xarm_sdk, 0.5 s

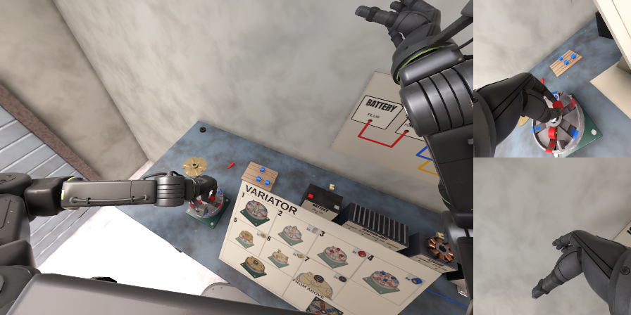R 541 -182 588, 77 61 17, 61 -79 4, 81, tips 13 -10 103, 18 89 104, 3 90 105, -11 90 102, -24 88 86. L 397 124 111, -4 -10 -99, -93 37 0, 4, tips 13 -27 104, 13 -49 105, 5 -38 52, -9 -36 47, -18 -35 43. Base. Camera 129 9 673, 62 7 -78, 12 -99 0
right.set_servo_cartesian([540.5, -181.9, 587.6, 12.6, -79.9, -154.6])
right.set_gripper_position(850)
right.move_thumb(12.5, -10.3, 103.3)
right.move_index(17.8, 89.0, 104.3)
right.move_middle(3.3, 89.6, 105.3)
right.move_ring(-10.6, 89.9, 102.2)
right.move_little(-23.7, 87.9, 85.8)
left.set_servo_cartesian([396.6, 124.4, 110.7, -179.9, -5.9, -112.0])
left.set_gripper_position(46)
left.move_thumb(12.8, -26.8, 104.3)
left.move_index(13.4, -49.2, 105.4)
left.move_middle(5.5, -38.2, 52.4)
left.move_ring(-8.7, -35.8, 46.8)
left.move_little(-18.3, -34.8, 43.0)
base.move(0.0, 0.0, 0.0)

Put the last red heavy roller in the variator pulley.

right.set_servo_cartesian([540.7, -181.9, 587.5, 12.9, -79.8, -154.8])
left.set_servo_cartesian([398.5, 122.7, 81.7, -178.8, -5.9, -110.6])
left.set_gripper_position(0)
left.move_thumb(13.6, -39.6, 100.9)
left.move_index(15.2, -38.0, 101.6)
left.move_middle(5.5, -38.2, 52.3)
left.move_ring(-9.0, -35.1, 47.1)
left.move_little(-18.0, -34.9, 43.1)
